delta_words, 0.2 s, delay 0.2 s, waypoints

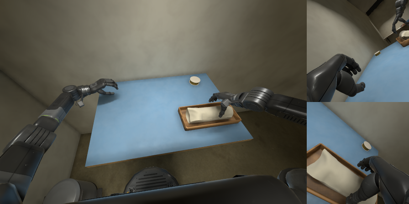R 349 506 369, -1 100 2, -16 -2 99, 89, tips 15 -5 125, 21 99 126, 4 98 126, -13 99 122, -27 96 107. L -250 511 508, 63 71 32, -61 71 -35, 31, tips 15 -24 124, 21 -70 125, 4 -70 125, -13 -69 121, -27 -72 109. Base. Head -7 50. Camera 614, 0 78 63, 100 0 0

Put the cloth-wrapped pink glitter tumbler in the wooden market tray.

R right 3 up 51 near 24 ccw 1 open 1t500500500m500500500r500500500l499503499 L right 0 tipaway 0 close 1t500500500i500500500r500500501l500500500 B500500500 E500499
